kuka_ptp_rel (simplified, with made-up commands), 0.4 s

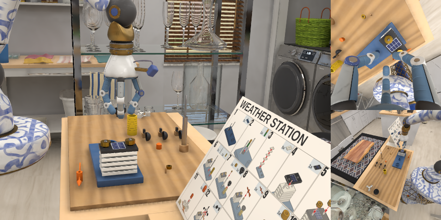R joints 5 16 -28 106 9 60 124, 423 -201 1073, 0 0 -100, -94 -33 0, 36, tips 0 -27 147, 22 13 146, -22 14 146. Torso joints 580. Base. Camera 281 -1132 1336, 26 93 -27, 96 -26 3

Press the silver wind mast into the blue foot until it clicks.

PTP_REL {A1 1.91, A2 3.06, A3 8.80, A4 -9.93, A5 -2.07, A6 5.73, A7 -35.88}
GRIP(37.6)
SET_index({index_x 1.1, index_y 0.2, index_z 0.3})
